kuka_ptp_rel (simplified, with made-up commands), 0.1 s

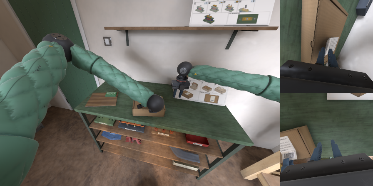R joints 91 54 -89 113 -89 91 -121, 721 -251 138, -1 0 -100, 0 -100 0, 30. L joints 109 18 -118 127 -135 82 31, 661 -59 105, 74 1 -67, 67 0 74, 12. Torso joints 647. Base. Head 3 35. Camera 152 1 562, 81 4 -58, 5 -100 0

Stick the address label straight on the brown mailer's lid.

R: PTP_REL {A1 -0.08, A2 0.02, A3 -0.04, A4 0.03, A5 -0.09, A6 -0.08, A7 0.01}
L: PTP_REL {A1 0.48, A2 -0.23, A3 0.17, A4 0.89, A5 0.50, A6 0.57, A7 0.67}
SET_torso({t1 1.3})
